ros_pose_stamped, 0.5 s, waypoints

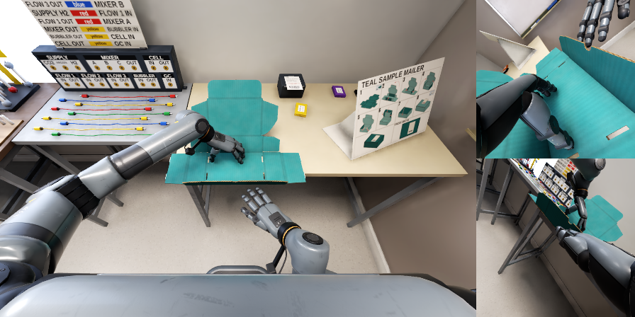R 299 -75 861, 19 10 -98, 86 47 21, 28, tips 58 103 74, 33 142 97, 6 153 101, -22 144 97. L 539 45 877, 1 -3 -100, -1 100 -3, 96, tips 17 11 122, 29 -104 124, 6 -106 125, -18 -106 121. Base. Head 0 55. Camera 116 1 1483, 58 0 -82, 0 -100 0
right_pose: {position: {x: 0.2993, y: -0.0749, z: 0.8613}, orientation: {x: 0.505, y: 0.856, z: 0.090, w: 0.056}}
right_gripper: {position: 0.0282}
right_thumb: {thumb_x: 0.0579, thumb_y: 0.1030, thumb_z: 0.0740}
right_index: {index_x: 0.0333, index_y: 0.1424, index_z: 0.0967}
right_middle: {middle_x: 0.0056, middle_y: 0.1530, middle_z: 0.1015}
right_ring: {ring_x: -0.0218, ring_y: 0.1438, ring_z: 0.0972}
left_pose: {position: {x: 0.5385, y: 0.0454, z: 0.8766}, orientation: {x: -0.006, y: 1.000, z: -0.016, w: 0.007}}
left_gripper: {position: 0.0960}
left_thumb: {thumb_x: 0.0169, thumb_y: 0.0111, thumb_z: 0.1217}
left_index: {index_x: 0.0289, index_y: -0.1044, index_z: 0.1241}
left_middle: {middle_x: 0.0056, middle_y: -0.1058, middle_z: 0.1247}
left_ring: {ring_x: -0.0179, ring_y: -0.1058, ring_z: 0.1213}
base: {forward: 0.0000, left: 0.0000, turn_left: 0.000}
head: {pan: 0.000, tilt: 0.962}

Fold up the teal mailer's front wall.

right_pose: {position: {x: 0.3481, y: -0.0377, z: 0.8769}, orientation: {x: 0.573, y: 0.814, z: 0.078, w: 0.051}}
right_gripper: {position: 0.0286}
right_thumb: {thumb_x: 0.0580, thumb_y: 0.1030, thumb_z: 0.0741}
right_index: {index_x: 0.0334, index_y: 0.1425, index_z: 0.0966}
right_ring: {ring_x: -0.0221, ring_y: 0.1443, ring_z: 0.0963}
left_pose: {position: {x: 0.5371, y: 0.0470, z: 0.8563}, orientation: {x: 0.000, y: 1.000, z: -0.011, w: -0.003}}
left_thumb: {thumb_x: 0.0145, thumb_y: 0.0059, thumb_z: 0.1222}
left_index: {index_x: 0.0290, index_y: -0.1044, index_z: 0.1243}
left_middle: {middle_x: 0.0056, middle_y: -0.1094, middle_z: 0.1254}
left_ring: {ring_x: -0.0180, ring_y: -0.1058, ring_z: 0.1212}
base: {forward: 0.0001, left: 0.0000, turn_left: 0.000}
head: {pan: 0.002, tilt: 0.961}
